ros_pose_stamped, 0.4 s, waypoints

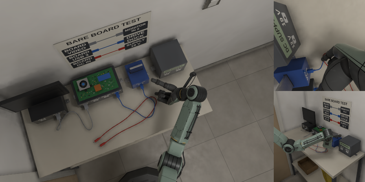R 676 -215 119, 64 72 -28, -31 -10 -95, 83, tips 19 -13 147, 20 126 148, 8 53 90, -13 49 79. Camera 354 -27 1418, 25 -7 -97, -28 -96 0
pose: {position: {x: 0.6762, y: -0.2153, z: 0.1191}, orientation: {x: -0.722, y: 0.344, z: -0.166, w: 0.577}}
gripper: {position: 0.0828}
thumb: {thumb_x: 0.0192, thumb_y: -0.0129, thumb_z: 0.1472}
index: {index_x: 0.0199, index_y: 0.1255, index_z: 0.1483}
middle: {middle_x: 0.0082, middle_y: 0.0526, middle_z: 0.0896}
ring: {ring_x: -0.0134, ring_y: 0.0488, ring_z: 0.0794}

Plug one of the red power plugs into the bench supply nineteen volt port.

pose: {position: {x: 0.6703, y: -0.2013, z: 0.1274}, orientation: {x: -0.744, y: 0.286, z: -0.195, w: 0.572}}
gripper: {position: 0.0674}
thumb: {thumb_x: 0.0192, thumb_y: 0.0006, thumb_z: 0.1486}
index: {index_x: 0.0197, index_y: 0.1178, index_z: 0.1495}
middle: {middle_x: 0.0082, middle_y: 0.0528, middle_z: 0.0890}
ring: {ring_x: -0.0134, ring_y: 0.0488, ring_z: 0.0795}
